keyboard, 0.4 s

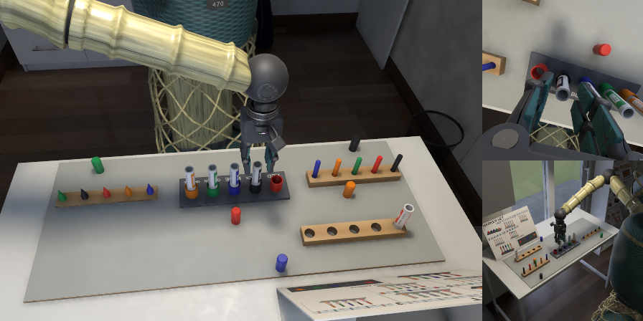R 53 655 564, 0 100 0, -99 0 -12, 39. Camera 781, 2 76 65, 100 -2 0

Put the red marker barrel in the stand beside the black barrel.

> d37 r48 s12
